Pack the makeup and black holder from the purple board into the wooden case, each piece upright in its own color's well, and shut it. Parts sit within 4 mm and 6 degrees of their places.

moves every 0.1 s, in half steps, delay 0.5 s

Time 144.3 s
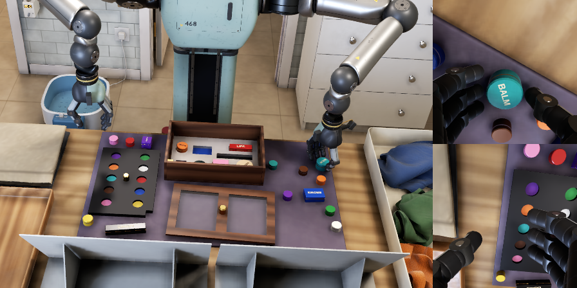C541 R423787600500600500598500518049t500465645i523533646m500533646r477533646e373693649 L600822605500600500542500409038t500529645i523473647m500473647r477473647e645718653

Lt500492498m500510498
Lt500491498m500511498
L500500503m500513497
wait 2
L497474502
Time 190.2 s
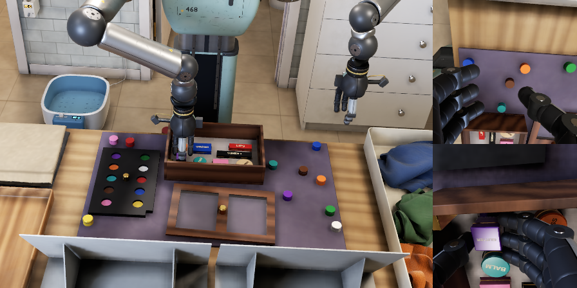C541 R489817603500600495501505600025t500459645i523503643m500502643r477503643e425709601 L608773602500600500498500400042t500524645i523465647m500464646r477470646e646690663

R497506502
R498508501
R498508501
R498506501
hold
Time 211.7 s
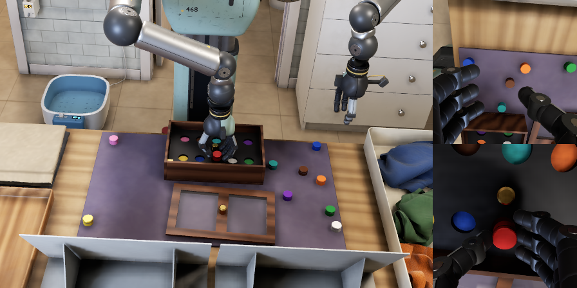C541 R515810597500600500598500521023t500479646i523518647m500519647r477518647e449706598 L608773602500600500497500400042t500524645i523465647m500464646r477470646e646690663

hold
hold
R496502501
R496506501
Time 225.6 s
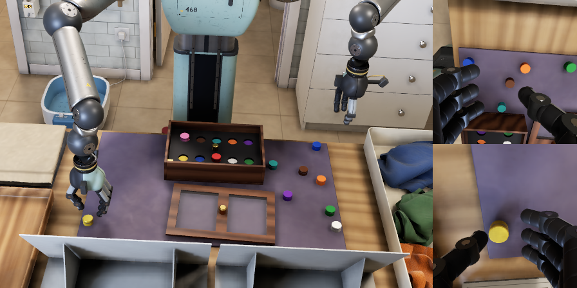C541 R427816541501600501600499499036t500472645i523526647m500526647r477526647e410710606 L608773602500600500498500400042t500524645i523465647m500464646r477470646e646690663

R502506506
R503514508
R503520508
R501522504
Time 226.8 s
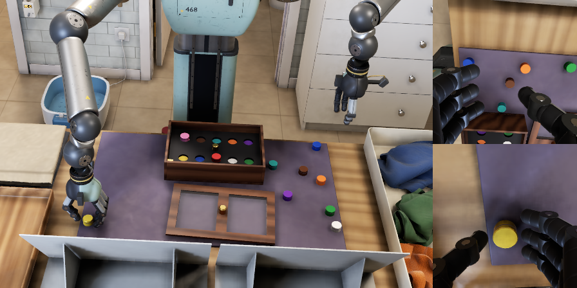C541 R426823539501600500600499500036t500472645i523526647m500526647r477526647e413715605 L608773602500600500498500400042t500524645i523465647m500464646r477470646e646690663

R501500504
hold
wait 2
Rt500507500i500492500m500492500r500492500
hold
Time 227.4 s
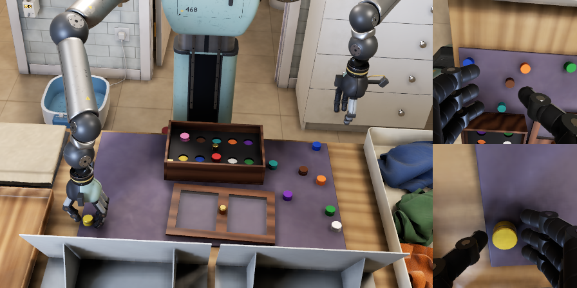C541 R426823539501600500600499500036t500472645i523526647m500526647r477526647e413715605 L608773602500600500498500400042t500524645i523465647m500464646r477470646e646690663

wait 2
Rt500503499m500496500
Rt500505498m500495499
Rt500506497m500493498
Rt500506497m500492498
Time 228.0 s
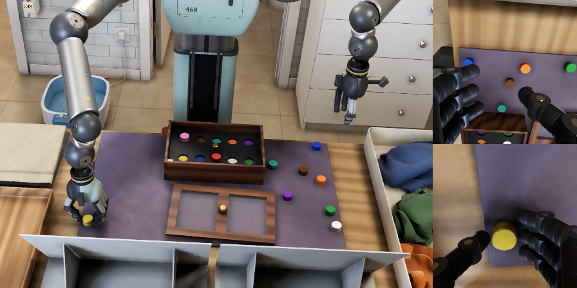C541 R426823540501600500600499500027t500476645i523521647m500521647r477521647e413715605 L608773602500600500498500400042t500524645i523465647m500464646r477470646e646690663

Rt500506497m500490497
Rt500506498m500489496
hold
hold
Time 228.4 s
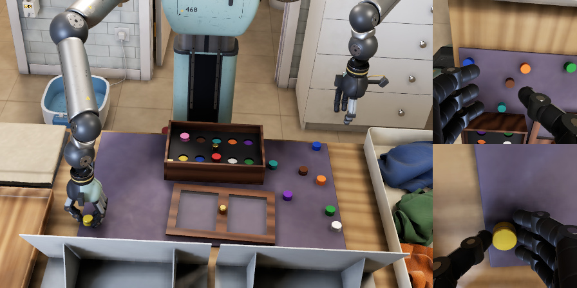C541 R426823540501600500600499500024t500478645i523518647m500520647r477518647e413715605 L608773602500600500498500400042t500524645i523465647m500464646r477470646e646690663

R502472506
R510446513501498502500
R529430528500492500500
R550432550500486500500
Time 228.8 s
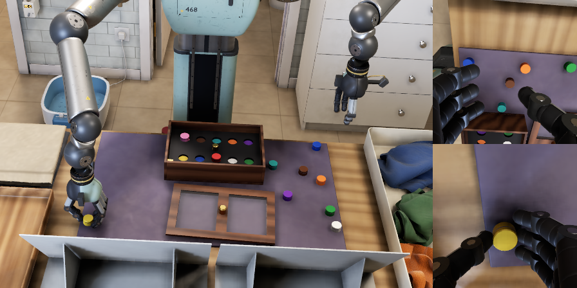C541 R426823540501600500600499500023t500479644i523518647m500520647r477518647e413715605 L608773602500600500498500400042t500524645i523465647m500464646r477470646e646690663

R568438567500484500500
R579452576500482500500e484462512
R587464580500480500500e495470506
R590474583503478500500e509478498
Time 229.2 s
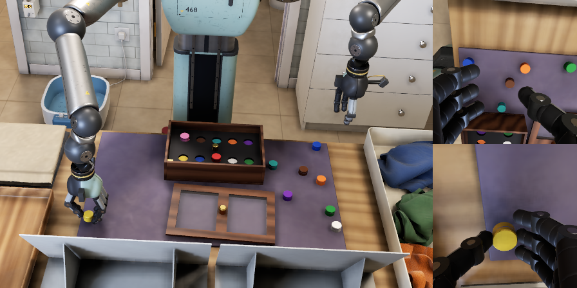C541 R428816541500600500600500502023t500479644i523518647m500519647r477518647e409709607 L608773602500600500498500400042t500524645i523465647m500464646r477470646e646690663

R588482584503478500500e515486494
R591484584502478499500e520492490
R589490586500480500500e529494486
R589498586500480500500e540498480
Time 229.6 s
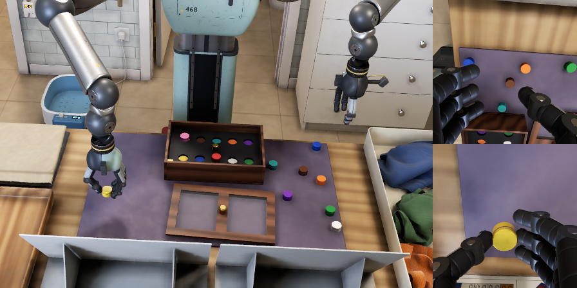C541 R443804556500600499599500515023t500479644i523518647m500519647r477518647e404700610 L608773602500600500498500400042t500524645i523465647m500464646r477470646e646690663

R590504583502480499500e548500477
R586512581502480499500
R574520572502482499500
R560528557502484499500
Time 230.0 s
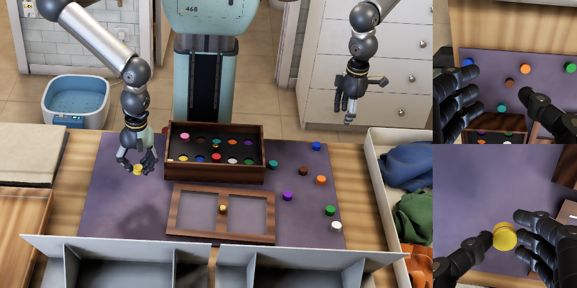C541 R463801573500600500595500531023t500479644i523518647m500519647r477518647e408697608 L608773602500600500498500400042t500524645i523465647m500464646r477470646e646690663

R539538538
R517538520500496500500
R503524508
hold
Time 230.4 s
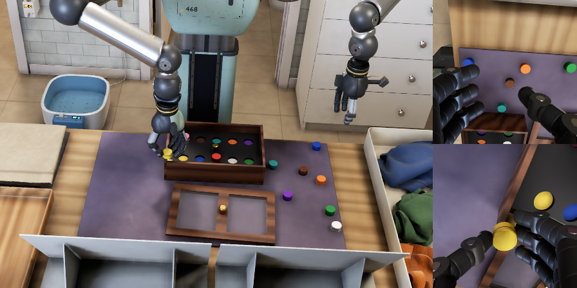C541 R482802591499600500589501545023t500479644i523518647m500519647r477518647e419698603 L608773602500600500498500400042t500524645i523465647m500464646r477470646e646690663

hold
hold
hold
hold
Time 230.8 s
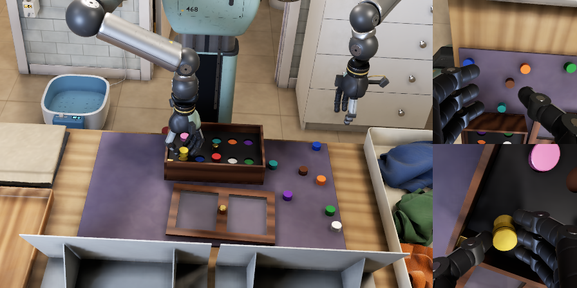C541 R490810598499600500586501550023t500479644i523518647m500519647r477518647e426704601 L608773602500600500498500400042t500524645i523465647m500464646r477470646e646690663

hold
R497498500
hold
hold
hold
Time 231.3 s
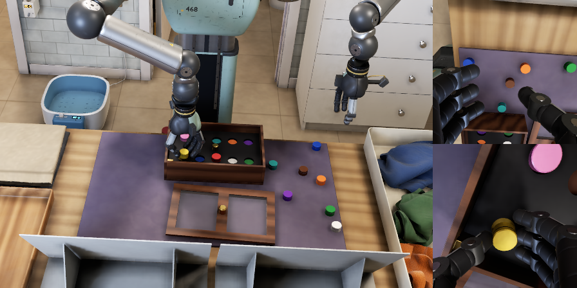C541 R490810598499600500586500550023t500479644i523518647m500519647r477518647e426704601 L608773602500600500498500400042t500524645i523465647m500464646r477470646e646690663

R498502504
R496506505
R497508502
R498508501
R498508501
R497506502
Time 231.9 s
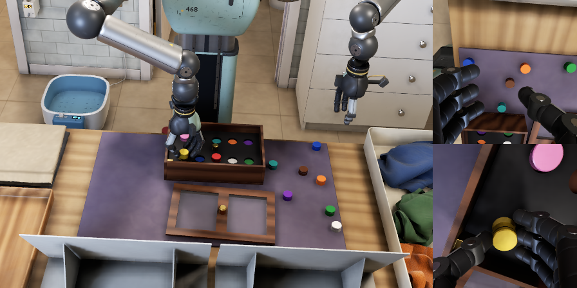C541 R490810597499600500586500550023t500479644i523518647m500519647r477518647e425704601 L608773602500600500498500400042t500524645i523465647m500464646r477470646e646690663

hold
hold
hold
hold
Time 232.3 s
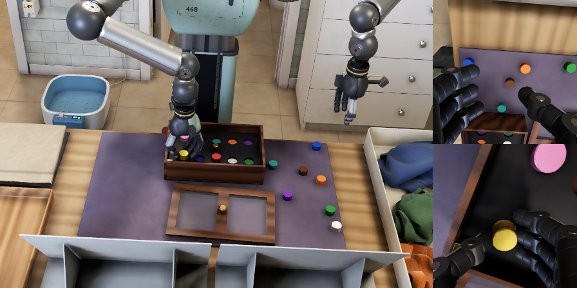C541 R490812598500600500586500550023t500479644i523518647m500519647r477518647e426705601 L608773602500600500498500400042t500524645i523465647m500464646r477470646e646690663

Rt500500501m500499500 L493512498500492500500t500504500i500502500m500502500r500501500
Rt500500501 L488530491500482500500i500505500m500505500r500504500
Rt500500499m500501500 L482552483500472500500t500503500i500505500m500508500
R498500501t500500499i500501500r500501500 L478572477500462500500i500505500m500505500
Ri500502500r500502500 L474582472500456500500i500505500m500505500e482520443
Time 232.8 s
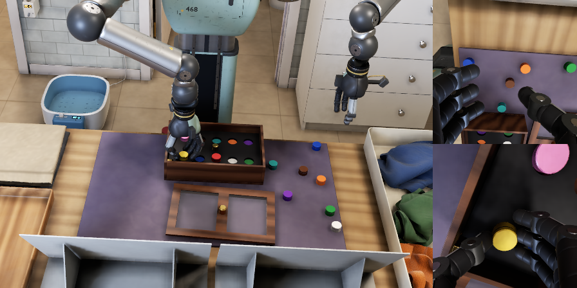C541 R489813598499600500586500550023t500479644i523518647m500519647r477518647e426706601 L608773602500600500498500400042t500524645i523465647m500464646r477470646e646690663

Rt500499500m500501500 L473586470500454500500i500501500m500499500r500499500e484538442
R500494503t500497500i500504500m500503500r500504500 L473588470498452501500t500496499i500501499m500501500r500501500e485552446
R498488504t500495500i500505500m500505500r500505500 L474586472497454500500t500501500i500503500m500503500e482552449
R497476502t500496500i500505500m500505500r500505500 L476580478499458498500t500501500r500501500e477546450
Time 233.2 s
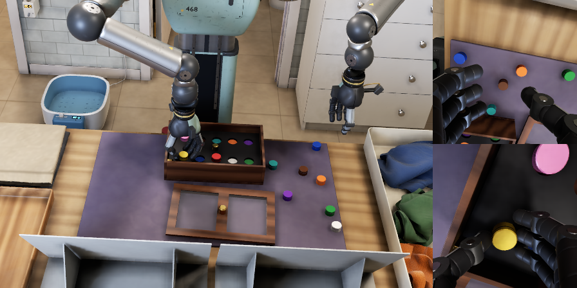C541 R489813598499600500586500550025t500477645i523518647m500521647r477518647e426706601 L605784598500600501518501402040t500527645i523469647m500470646r477473646e644690656

R491464502t500498500i500504500r500504500 L478566481498466501500e482542463
R471452504m500501500 L484548485498476501500t500501500e485534474
R448446507e447460522 L488534491498482501500
R420448510 L493516498
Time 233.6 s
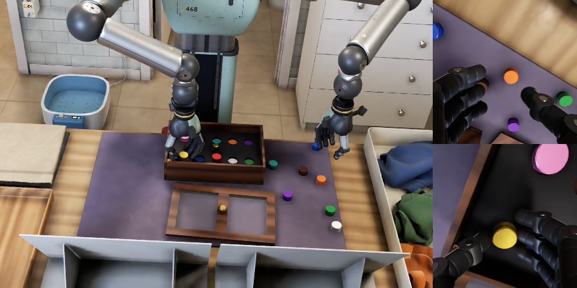C541 R489812598499600500586500550030t500475645i523522647m500523647r477522647e425705601 L600804591500600501551501414037t500526645i523472646m500471646r477474646e640700644

R401450512
R391458512
R388462511e403476568
R390468513
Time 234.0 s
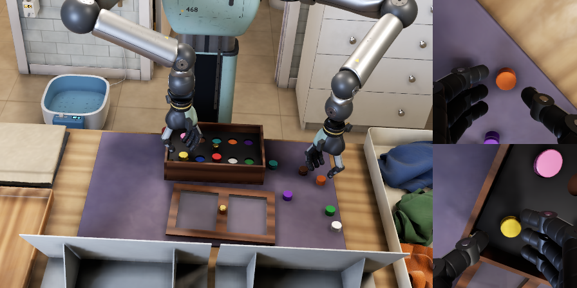C541 R484803598500600500586500550035t500473645i523525647m500526647r477525647e418698604 L597816588499600501567501426036t500528645i523474647m500474646r477474646e636707637

R388470511498500501500
R388474511
R388476511
R398480511
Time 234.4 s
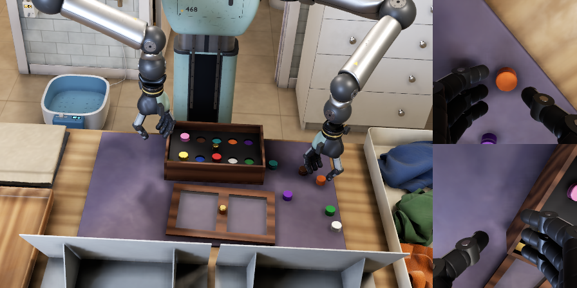C541 R464794600500600500587500550035t500473645i523526647m500526647r477525647e402694613 L596816587499600500568501426036t500528645i523474647m500474646r477474646e636707637

R412484509e454510572
R432490506
R454496505
R475498504
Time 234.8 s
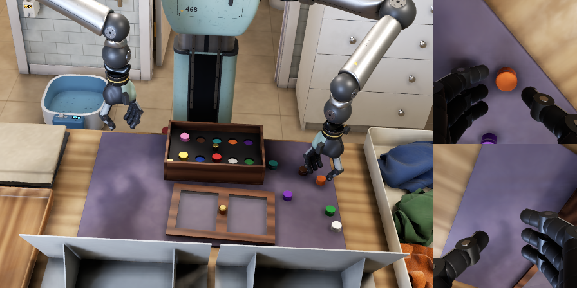C541 R437788602500600500586500550035t500473645i523526647m500526647r477525647e377693636 L596816587499600500568501426036t500528645i523474647m500474646r477474646e636707637

R492498503
hold
hold
hold
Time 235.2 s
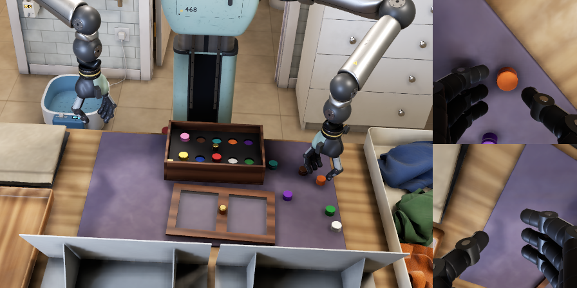C541 R423786604500600500586500550035t500473645i523526647m500526647r477525647e370695648 L596816587499600500568501426036t500528645i523474647m500474646r477474646e636707637

hold
L500498503
R501500502
hold
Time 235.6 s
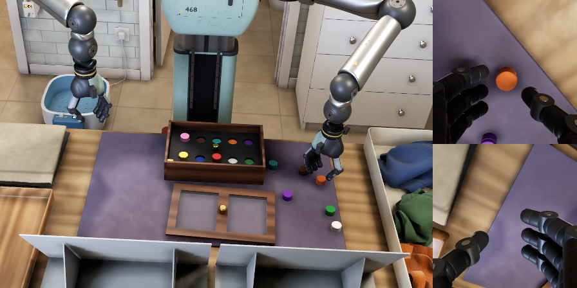C541 R421785604500600500586500550035t500473645i523526647m500526647r477525647e368696650 L596816587499600500568501426036t500528645i523474647m500474646r477474646e636707637

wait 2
L501508502500500497500
L502516503
L502522503
L503524500
L501522502
L500516503
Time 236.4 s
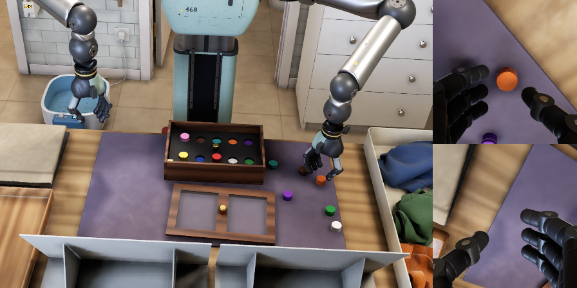C541 R421786604500600500586500550035t500473645i523526647m500526647r477525647e368696650 L596817587499600500568500426036t500528645i523474647m500474646r477474646e636707637

L498508501
hold
hold
hold
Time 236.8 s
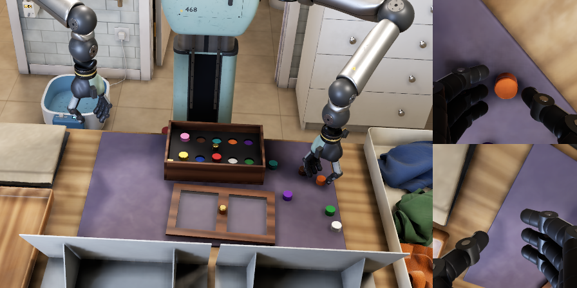C541 R421786604500600500586500550035t500473645i523526647m500526647r477525647e368696650 L597821587500600500568500426036t500528645i523474647m500474646r477474646e635709636

Lt500494500i500508500m500508500r500508500
hold
Lt500494500
hold
Lt500496500m500504500
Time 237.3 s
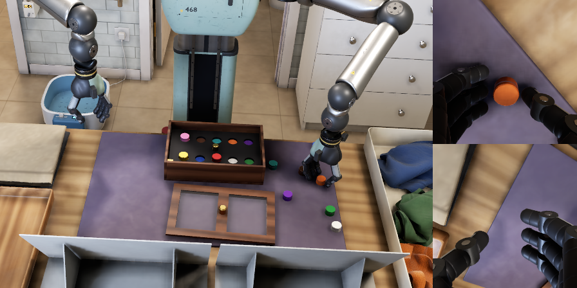C541 R421786604500600500586500550035t500473645i523526647m500526647r477525647e368696650 L597823587500600500568500426036t500528645i523474647m500474646r477474646e635710635

Lt500495500m500506500
Lt500494500m500508500
Lt500493499m500509499
Lt500493498m500510497
